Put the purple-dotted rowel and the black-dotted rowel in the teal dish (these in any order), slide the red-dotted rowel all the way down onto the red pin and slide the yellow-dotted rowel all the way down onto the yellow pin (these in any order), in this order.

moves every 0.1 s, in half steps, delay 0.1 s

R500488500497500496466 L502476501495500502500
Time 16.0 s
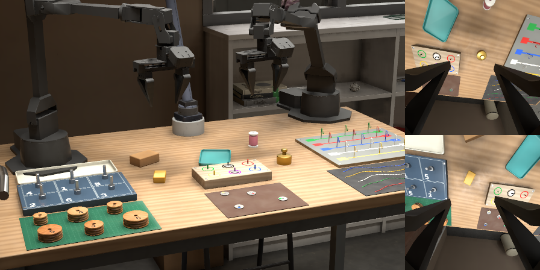C517 R474607650499600500587501549066 L540608683501600501588499548066

R510494499497496496500 L504468509
R526504499498490495500 L511458522
R549522495500480496500 L521438544
R571540492500468496500 L533408567
R588550490500460496500 L537392576490500506500
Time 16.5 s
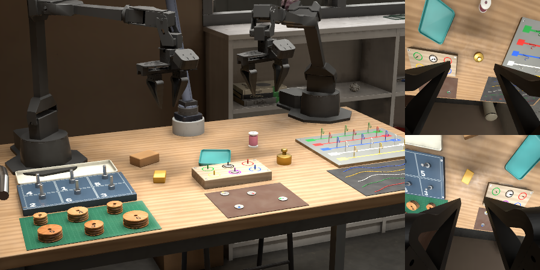C517 R477610649499600501584500554032 L542608686502600504587496548066

R595556490500456496500 L535396572
R599558491501456494500 L526416556
R599560491501456494500
R597560491499456493500
R599560487498454495500 L506462515
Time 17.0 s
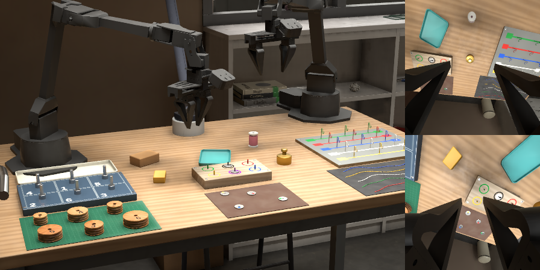C517 R494622648500600502565499576032 L547598695501600502588498548066

R599558487498454495500 L505464512
R598558489500456496500
R590556491500460496500
R579552494500466496500
R564542497500474496500
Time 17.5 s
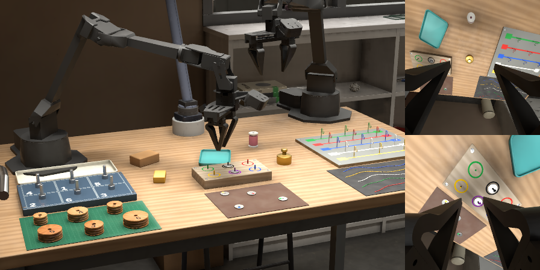C517 R511636645500600502540498592032 L547598695501600503588497548066

R549530498500482496500
R535516499
hold
hold
hold
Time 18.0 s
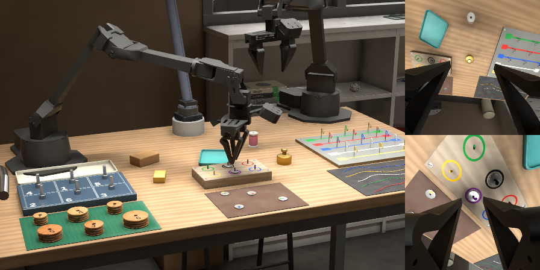C517 R517643645499600503531498595032 L547598695501600503588497548066

R511488501
R507502504
R506518506501498498500
R505532507
R505538507
R504530505501500498500
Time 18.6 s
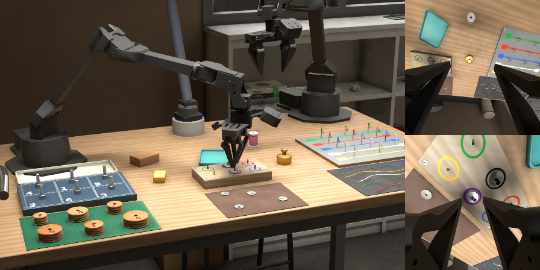C517 R518646645499600503531497595032 L547598695501600503588497548066

R505518503
hold
R503502502
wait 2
R503498502499500497483
R503496502499500497478
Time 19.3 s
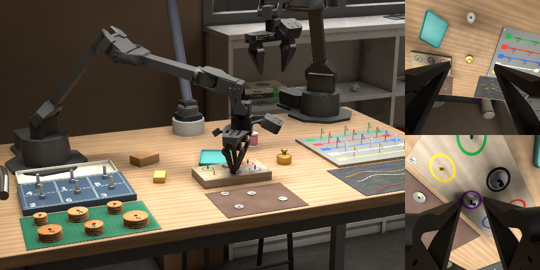C517 R518650645500600503531497595032 L547598695501600503588497548066

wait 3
R506490506
R510460506499498493500
R513426505498498487500
R513404505496498486500
R511390509
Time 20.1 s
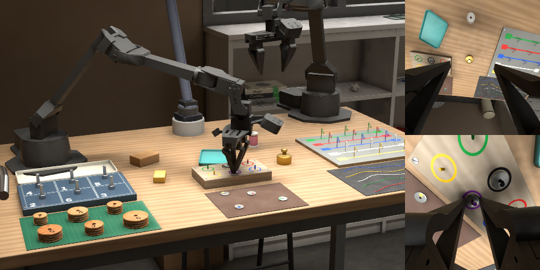C517 R518649645499600503531497595021 L547598696501600503588497548066

R500388532496490486500
R490402563498484487500
R476424595499476490500
R466444617499472490500
R465454627499470490500
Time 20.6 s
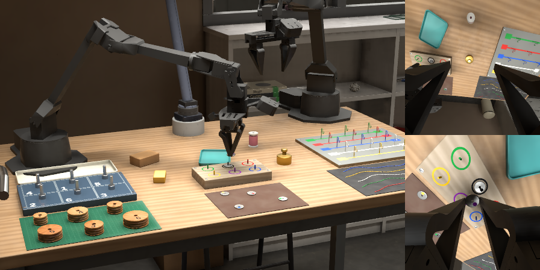C517 R515641654500600503523497597021 L547598696501600503588497548066

R464460629499472490500
R468470613499476490500
R476484596499482490500
R484500574500488488500
R488514558499492490500
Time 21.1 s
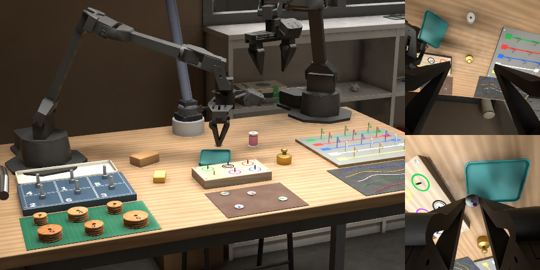C517 R508642676499600503507497600021 L547598696501600503588497548066

R490530538501496494500
R492538526501498498500
R494530515500500500500
R496522507
R497512505
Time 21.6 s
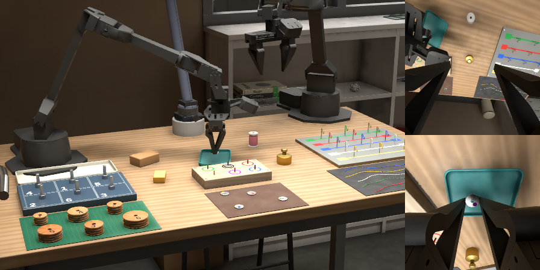C517 R506650682499600503505497600021 L547598696501600503588497548066

hold
hold
R503504499
R502512497
R504518493
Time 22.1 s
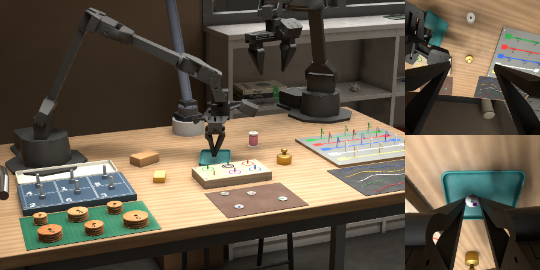C517 R505652682499600503505497600021 L547598696501600503588497548066

R504520493
R502518492
R501512494
R501506494
hold
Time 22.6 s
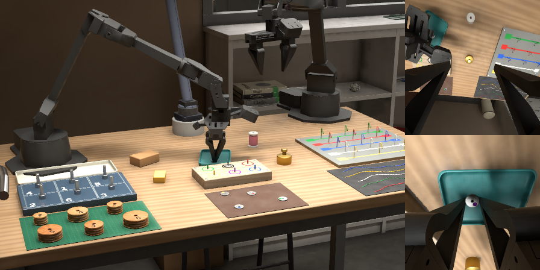C517 R506655681499600503505497600021 L547598696501600503588497548066

hold
R510476494499500493500
R519456495500500488510
R519450495498500487507
hold
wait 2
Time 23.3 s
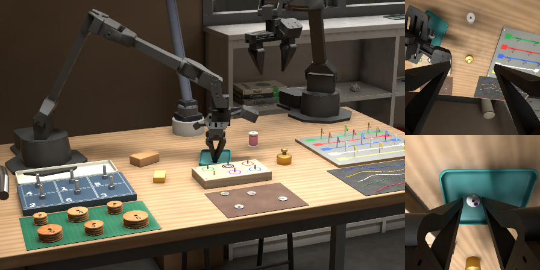C517 R506655681499600503504498600028 L547598696501600503588497548066

hold
R519442499501500487504
R520430497501502487500
R521408487501506487500
R522392469500512488500
R526398441499518493500
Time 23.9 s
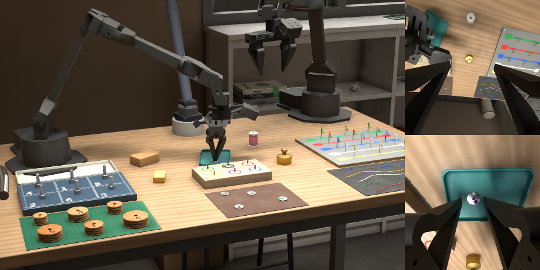C517 R506653681499600503505497600032 L547598696501600503588497548066

R530416418500522496500
R536438399500524496500
R538464393500524496500
R533492401499520497500
R528508417499514497500
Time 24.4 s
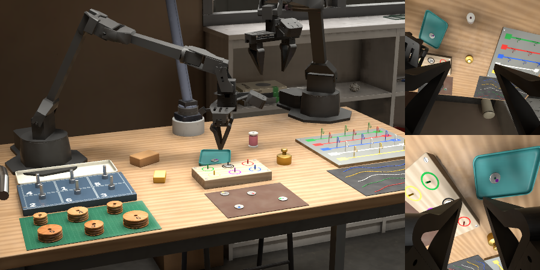C517 R511641667500600503517497598032 L547598696501600503588497548066

R523514439
R518514460498504495500
R515506477
hold
hold
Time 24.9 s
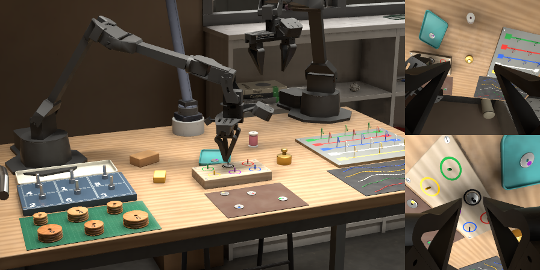C517 R513646656500600503524497597032 L547598696501600503588497548066

hold
R508498498499500497500
R504506500
R506512501
R507514504
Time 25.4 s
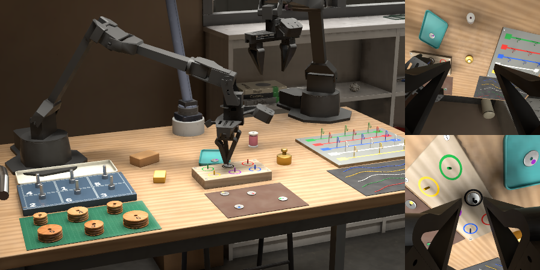C517 R513647656499600503524497597032 L547598696501600503588497548066

R504514505500498500500
R503510504
hold
hold
R503498502
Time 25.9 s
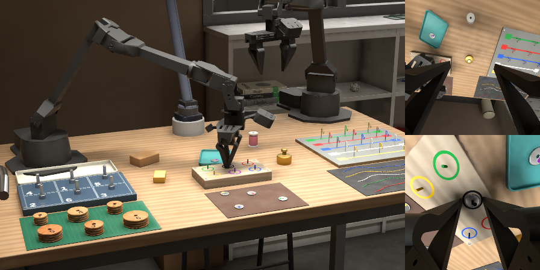C517 R514650656499600503524497597032 L547598696501600503588497548066

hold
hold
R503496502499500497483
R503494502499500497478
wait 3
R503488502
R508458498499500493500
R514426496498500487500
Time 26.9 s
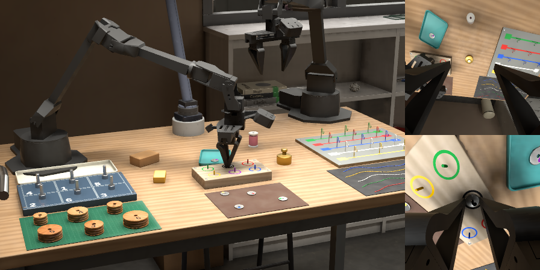C517 R514650656499600503524497597021 L547598696501600503588497548066

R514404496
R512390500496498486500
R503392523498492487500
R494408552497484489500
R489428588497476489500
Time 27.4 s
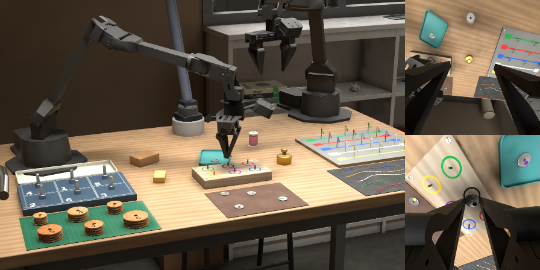C517 R514643657499600503522497597022 L547598696501600503588497548066

R485446616499470490500
R482458625499468490500
R482462625500470488500
R482472609500476488500
R486486591499480490500
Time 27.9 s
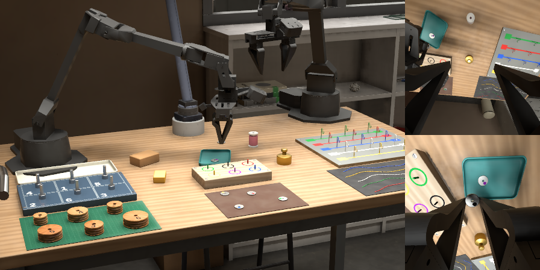C517 R510640678499600503504497600020 L547597696501600503588497548066

R487518568500488496500
R488542553501492498500
R491546536500496500500
R495544525
R497530514
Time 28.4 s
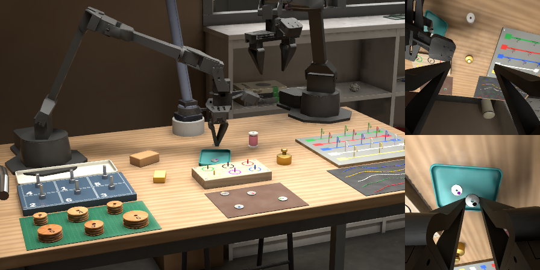C517 R507647689499600503497497600020 L547597696501600503588497548066

hold
R500504504
hold
R501500503
R501506503
R499512502
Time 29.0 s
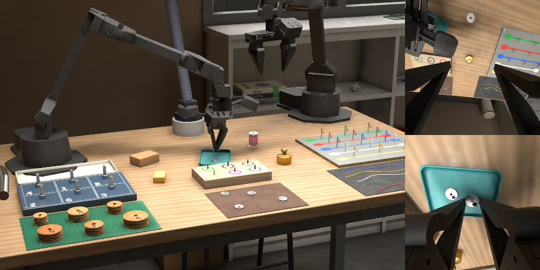C517 R507650690498600502496497600020 L547597696501600503588497548066

R500518500
R499520497
R501518498
R501512498
R501506498
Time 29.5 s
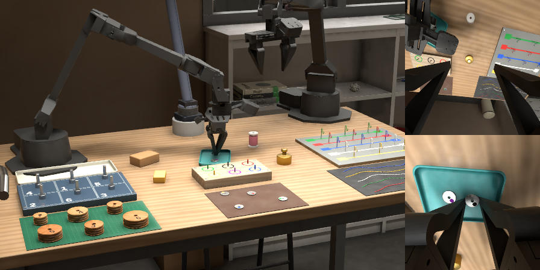C517 R506654690498600502496497600020 L547597696501600503588497548066

hold
R501500498
hold
R501498498501500498510
R501498498501500498504
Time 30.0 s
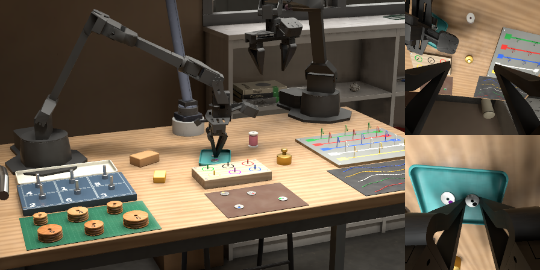C517 R507655690498600502496498600020 L547597696501600503588497548066

R501498498501502498504
hold
hold
R501496498
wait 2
R509462500499500493504
R517428498501502487500
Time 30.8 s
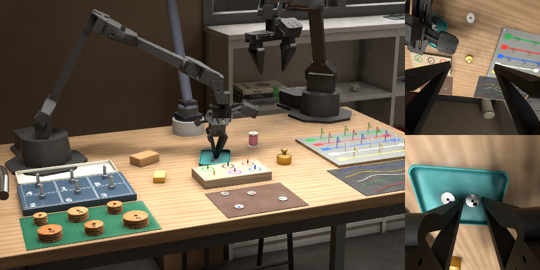C517 R507655690498600503497497600028 L547597696501600503588497548066

R518398485500508484500
R521368466499514477500
R523362430497524473500
R520376399497530473500
R519408373497532473500
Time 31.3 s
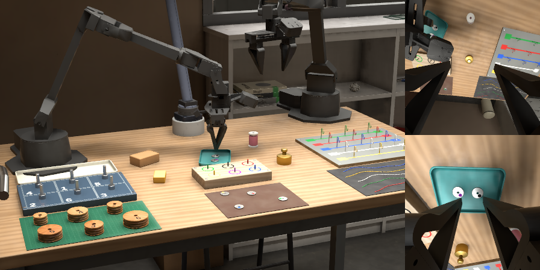C517 R507646687502600502502498600032 L547597696501600503588497548066

R517438356496534475500
R520464346495532476500
R521482344494532478500
R520484346495532481500
R522486347495532481500
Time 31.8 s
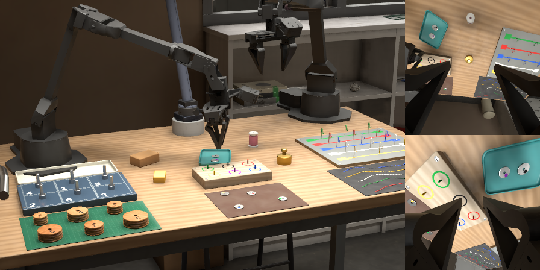C517 R509640661512599499523498597032 L547597696501600503588497548066

R518488350495530481500
R515490355495528481500
R514498373496524482500
R513510392497520485500
R513526416495514488500
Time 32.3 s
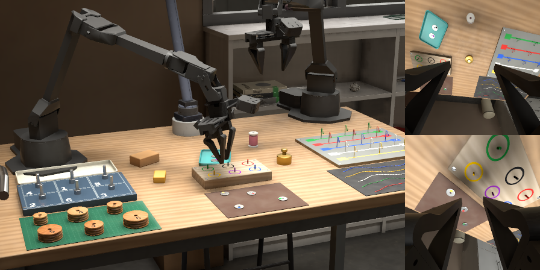C517 R511640635521598493541498591032 L547597696501600503588497548066

R513538436496510491500
R507544458498506495500
R503544474499502497500
R501528487
R499514493
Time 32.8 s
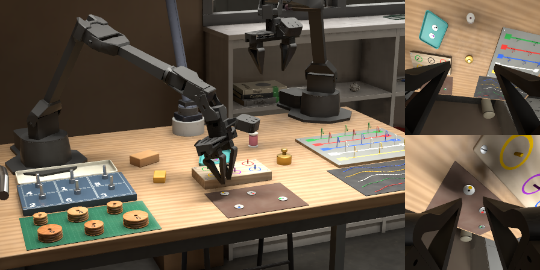C517 R511649623523597491547497588032 L547597696501600503588497548066

hold
hold
R500502496
R499508493498500499500
R499514493
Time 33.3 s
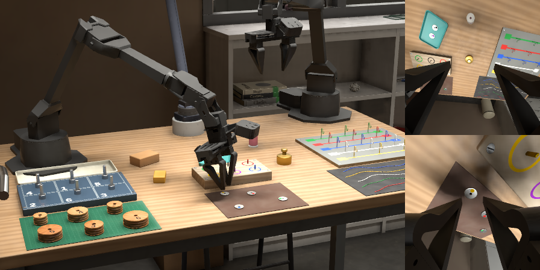C517 R511651623523597491547497588032 L547597696501600503588497548066

R498516492497500501500
R499514493
R498510495
hold
hold
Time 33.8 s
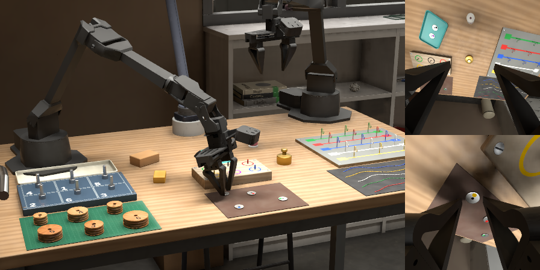C517 R511655622523597490547498588032 L547597696501600503588497548066

R502498497
hold
hold
R502496497499502497483
R502496497499502497478
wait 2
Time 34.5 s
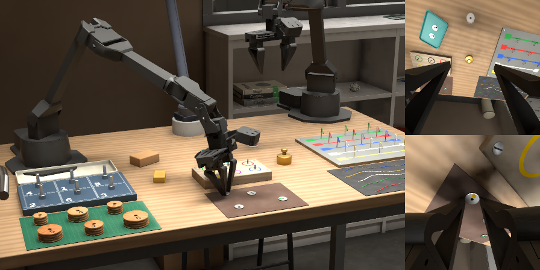C517 R511655622523597490547498588022 L547597696501600503588498548066

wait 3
R507460492497500494500
R514426492494500490500
R513396501493496487500
R512370516493492487500
R502360540493488487500
